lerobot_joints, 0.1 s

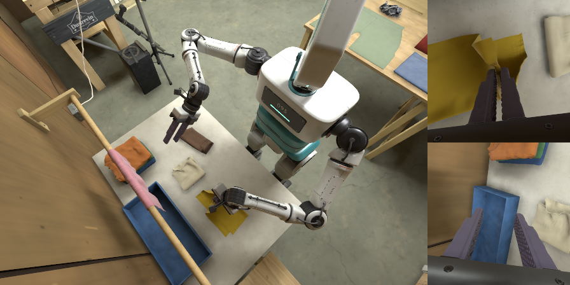R joints 92 67 -87 131 52 -73 -22, 522 -250 290, 71 2 -70, -70 -3 -71, 50. L joints 51 23 -55 92 57 -87 54, 515 49 103, 16 -30 -94, -1 -95 30, 8. Torso joints 403. Base. Camera 611 214 1152, -24 -35 -91, -78 62 -4
{"right_j1.pos": 91.9, "right_j2.pos": 66.5, "right_j3.pos": -86.7, "right_j4.pos": 131.0, "right_j5.pos": 52.5, "right_j6.pos": -73.5, "right_j7.pos": -22.4, "right_grip.pos": 39, "left_j1.pos": 51.4, "left_j2.pos": 23.2, "left_j3.pos": -54.5, "left_j4.pos": 92.5, "left_j5.pos": 57.3, "left_j6.pos": -86.8, "left_j7.pos": 53.7, "left_grip.pos": 6, "t1.pos": 402.5, "forward.pos": 0.0, "left.pos": 0.0, "turn_left.pos": 0.0}

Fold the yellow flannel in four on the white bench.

{"right_j1.pos": 91.8, "right_j2.pos": 66.5, "right_j3.pos": -86.7, "right_j4.pos": 131.0, "right_j5.pos": 52.5, "right_j6.pos": -73.4, "right_j7.pos": -22.4, "right_grip.pos": 39, "left_j1.pos": 51.6, "left_j2.pos": 22.8, "left_j3.pos": -54.8, "left_j4.pos": 92.2, "left_j5.pos": 57.1, "left_j6.pos": -86.9, "left_j7.pos": 53.9, "left_grip.pos": 4, "t1.pos": 402.5, "forward.pos": 0.0, "left.pos": 0.0, "turn_left.pos": 0.0}
